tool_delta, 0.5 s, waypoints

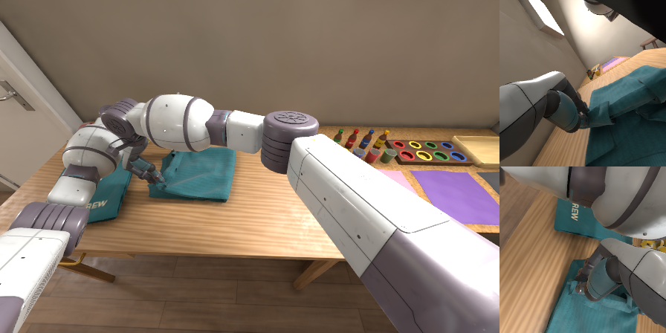R -346 539 411, 45 89 -11, -86 46 20, 0, tips 21 40 153, 31 59 154, 5 59 153. L -316 540 619, 52 85 7, -84 53 -11, 1, tips 21 -42 154, 31 -62 155, 4 -65 155. Base. Head 0 49. Camera 1425, 0 75 66, 100 0 0

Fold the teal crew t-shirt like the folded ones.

R503519508501500500501t504531489i497481491m501492495 L498519507500500500499t504465486i497521490m502510494 B500500500
